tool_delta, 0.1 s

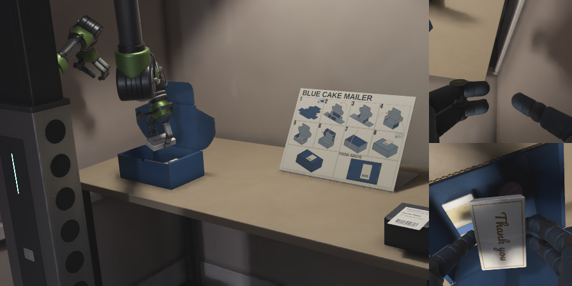R -222 505 1924, -11 96 27, -58 -28 77, 53, tips 0 -35 145, 12 35 146, -12 35 146. L -465 313 2188, 20 87 44, -87 -5 48, 24, tips 0 21 129, 12 -20 130, -12 -20 130. Base. Camera 1423, -2 26 96, 100 7 0

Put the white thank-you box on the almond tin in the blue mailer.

R514535520516511457485t500508498i500493499m500494499 L500500500500500500499t500499500i500500500m500500500 B500500500
